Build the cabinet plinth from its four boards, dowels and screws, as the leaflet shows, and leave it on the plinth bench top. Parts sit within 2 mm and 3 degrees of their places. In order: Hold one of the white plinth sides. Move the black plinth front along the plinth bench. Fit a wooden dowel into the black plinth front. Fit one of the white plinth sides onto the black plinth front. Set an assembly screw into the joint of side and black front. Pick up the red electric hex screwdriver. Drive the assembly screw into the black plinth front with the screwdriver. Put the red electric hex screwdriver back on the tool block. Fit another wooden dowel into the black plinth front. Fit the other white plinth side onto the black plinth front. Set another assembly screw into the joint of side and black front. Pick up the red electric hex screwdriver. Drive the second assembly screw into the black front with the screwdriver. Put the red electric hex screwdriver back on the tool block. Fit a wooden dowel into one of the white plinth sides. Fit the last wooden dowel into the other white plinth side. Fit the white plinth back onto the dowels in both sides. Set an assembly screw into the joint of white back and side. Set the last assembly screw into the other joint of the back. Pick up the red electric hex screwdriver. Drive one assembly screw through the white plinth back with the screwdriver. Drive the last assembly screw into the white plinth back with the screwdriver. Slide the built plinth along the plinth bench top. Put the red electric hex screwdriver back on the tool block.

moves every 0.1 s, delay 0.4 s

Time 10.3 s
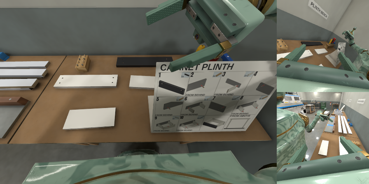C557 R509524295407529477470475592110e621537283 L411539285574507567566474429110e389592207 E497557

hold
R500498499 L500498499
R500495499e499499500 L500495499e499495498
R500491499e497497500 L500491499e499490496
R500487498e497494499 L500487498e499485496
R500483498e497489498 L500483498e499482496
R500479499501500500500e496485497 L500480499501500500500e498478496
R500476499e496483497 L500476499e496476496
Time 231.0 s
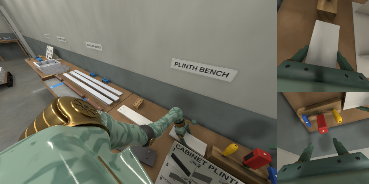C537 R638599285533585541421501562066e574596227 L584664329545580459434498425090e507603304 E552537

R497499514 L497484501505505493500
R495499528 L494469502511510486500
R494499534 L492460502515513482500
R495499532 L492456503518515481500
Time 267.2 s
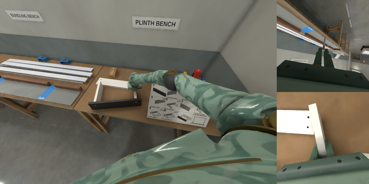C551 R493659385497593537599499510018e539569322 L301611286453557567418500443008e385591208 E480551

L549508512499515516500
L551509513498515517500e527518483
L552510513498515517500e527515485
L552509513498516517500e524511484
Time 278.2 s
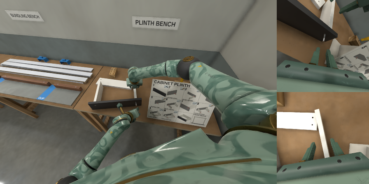C551 R494643378497593538600499510050e553560328 L495654331530565569587451509021e439614232 E480551

R501500501e501524488
Re499523488
Re498520488
hold
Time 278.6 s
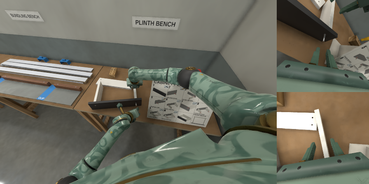C551 R494643378497593537600499510050e556570324 L495654331530565569587451509021e439614232 E480551

hold
hold
R500488500499495503500
R499476500499490506500
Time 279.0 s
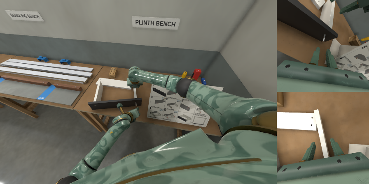C551 R494643378497593537599499510050e555579319 L495654331530565569587451509021e439614232 E480551

R499466500500488509500
R499461500501486510500
R498458500502485510500
R498457500504485510500 L500500500500499500500
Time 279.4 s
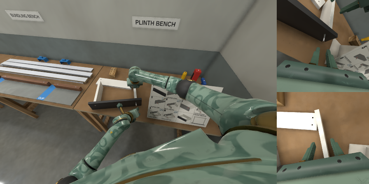C551 R494641378495593537599501513050e557579319 L495654331530565569586451509021e440614232 E480551

R500456501506486510500
R501455502508487509500
R502454503510489508500
R505454504512490507500
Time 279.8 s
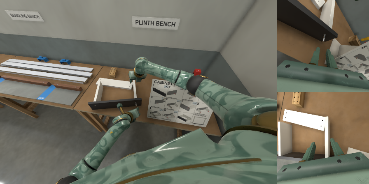C551 R493625379475590535593514533050e568575321 L495654331530565569586451509021e439614232 E480551

R512458507514491506500
R519463510516492505500
R528478513517493504500
R533493516517495502500e529505482
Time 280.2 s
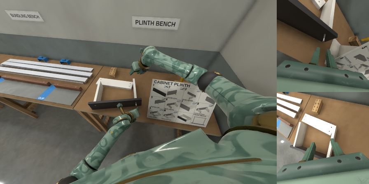C551 R493605380456581538583520552050e578570321 L495654331530565570586451509021e440614232 E480551

R529506514515497501500
R520513510512498500500
R510510505507499499500
hold
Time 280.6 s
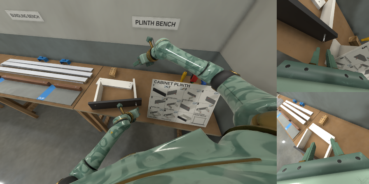C551 R501591384445567549574512566050e591567317 L495654331530565570586451509021e440614232 E480551

R500500500501500500500
hold
hold
hold
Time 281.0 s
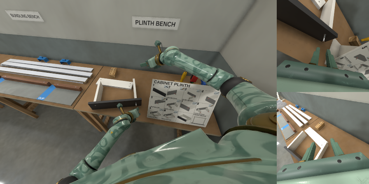C551 R510594388442558558571500570050e598570311 L495654331530565570586451509021e440614232 E480551

Re495511497
Re490522494
Re487526493
Re485526492
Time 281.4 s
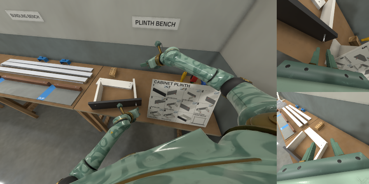C551 R511594388442557558571500570050e598570311 L495654331530565570586451509021e440614232 E480551

R500500500e482525491
R500500500500501500500e479525491
R501500500e480522492
Re489512495
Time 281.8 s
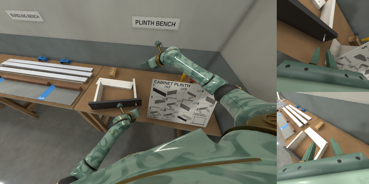C551 R510594388442557558571500571050e594577309 L495654331530565570586451509021e440614232 E480551

R500500500
hold
hold
hold
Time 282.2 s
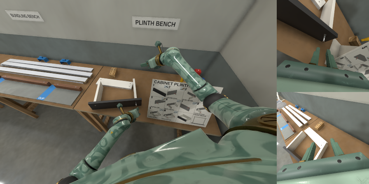C551 R511594388442557558571500570050e586588305 L495654331530565570586451509021e440614232 E480551

R510496500495507505500 L508499488
R520492501490515509500 L516499476
R528491500487520512500 L520499471
R532492500485523515500e509502493 L518500473
R534495501485525516500e508504491 L510500484
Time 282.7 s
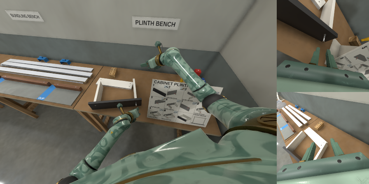C551 R511594388443557559572501569050e586589304 L495654331530565570586451509021e441614231 E480551

R534497502485525516504e508503492 L504500495
R534497502486525516500e508502492 L501500499
R534499501486525516500e507502492
R534499500487525517500e506503492
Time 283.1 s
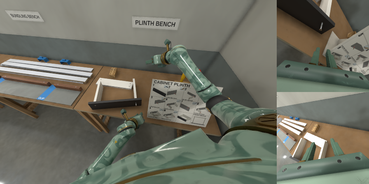C551 R523591389451559564587529540050e590590302 L503654319530565569586451509021e445616223 E480551

R534500500488525517504
R534500501488526517500
R534499501489526517503
R534500500489526518500e501503495
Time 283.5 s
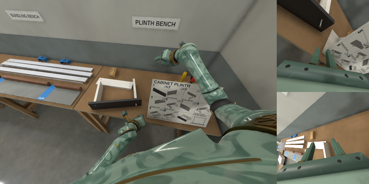C551 R539590390461562568584555498054e594591298 L503654319530565570586451509021e445616222 E480551

R533500500489526518500e499504496
R533501500490526517500e499502497
R533501500491526517505e500502498
R533501500491527518500e500502499
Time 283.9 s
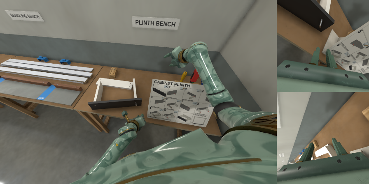C551 R554590390472565570558570459061e596592295 L503654319530565570586451509021e445616222 E480551

R533502500492527518500e499501500
R533501500493527518500e498500500 L500499500
R533502500493527518504e497500502
R532503500493527517500e497500503
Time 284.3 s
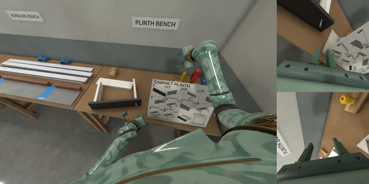C551 R567590390480568570522573435066e596592294 L503654319530565570586451509021e445616222 E480551

R532504500493527517503e497500504
R532505499494527517500e497499504
R531505499495527517500e496499504
R531507499495528517500e495499505
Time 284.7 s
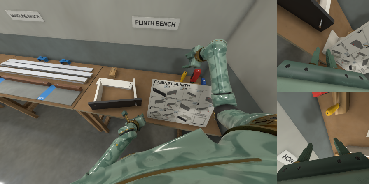C551 R581591390489572568473564428070e595593294 L503654319530565570586451509021e445616222 E480551

R531510499495528517500e495499506
R529513499495528516500
R527516499496529516500
R524520499496529515500
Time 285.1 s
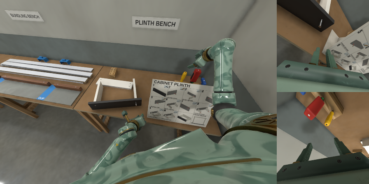C551 R595593390497576564432546443073e593593295 L503654319530565570586451509021e445616222 E480551

R521522499497528515500
R517522499497525513500
R513519499498521510500
R507510499499512505500
